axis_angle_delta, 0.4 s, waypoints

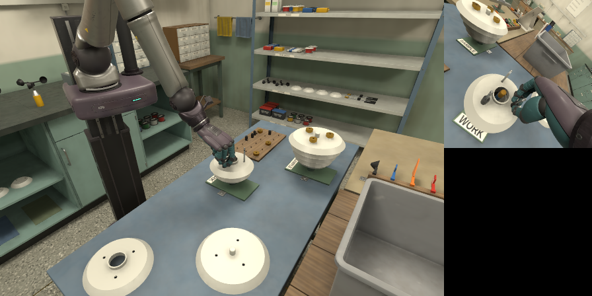R 470 235 123, 2 5 -100, 90 44 4, 5, tips 14 37 124, 24 56 125, 6 57 125, -10 43 56, -22 42 51. Base. Camera 1017 -152 577, -70 49 -51, 59 81 -3

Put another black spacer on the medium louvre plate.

position: 0.0 -0.1 0.0; gripper: 0.5; thumb: 0.0 -0.1 0.0; index: 0.0 0.1 0.0; middle: 0.0 0.1 0.0; ring: 0.0 -0.1 0.0; little: 0.1 0.0 0.0
base: 0.0 0.0 0.0
